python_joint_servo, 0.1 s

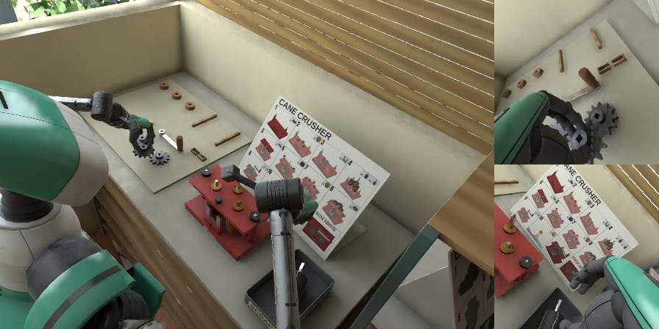R joints 129 88 -85 129 92 -83 32, 429 -285 258, -1 0 -100, 98 18 -1, 44, tips 15 17 124, 23 76 126, 6 77 126, -10 40 66, -21 39 59. L joints 109 85 -101 130 58 -65 59, 481 293 78, -1 -1 -100, -99 -11 2, 18, tips 15 -30 124, 23 -63 125, 5 -63 125, -10 -43 56, -22 -42 51. Torso joints 180. Base. Camera 9 -489 846, 59 44 -68, 66 -74 9
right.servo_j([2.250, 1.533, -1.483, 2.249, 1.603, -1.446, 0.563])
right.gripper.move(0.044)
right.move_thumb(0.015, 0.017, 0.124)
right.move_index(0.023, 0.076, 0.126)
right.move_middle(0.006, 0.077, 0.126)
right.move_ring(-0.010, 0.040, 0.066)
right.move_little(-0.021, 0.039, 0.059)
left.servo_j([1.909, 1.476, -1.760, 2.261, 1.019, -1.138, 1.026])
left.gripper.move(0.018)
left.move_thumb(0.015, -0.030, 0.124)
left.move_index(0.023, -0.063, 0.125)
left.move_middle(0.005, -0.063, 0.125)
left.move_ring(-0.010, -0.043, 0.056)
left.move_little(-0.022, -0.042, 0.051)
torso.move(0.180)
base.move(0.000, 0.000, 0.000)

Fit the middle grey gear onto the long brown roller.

right.servo_j([2.249, 1.535, -1.483, 2.251, 1.603, -1.446, 0.563])
right.gripper.move(0.045)
right.move_thumb(0.015, 0.016, 0.124)
left.servo_j([2.044, 1.346, -1.834, 2.271, 1.074, -1.168, 1.074])
left.gripper.move(0.003)
left.move_thumb(0.017, -0.048, 0.118)
left.move_index(0.022, -0.052, 0.122)
left.move_middle(0.005, -0.055, 0.121)
left.move_ring(-0.010, -0.043, 0.057)
left.move_little(-0.022, -0.042, 0.052)
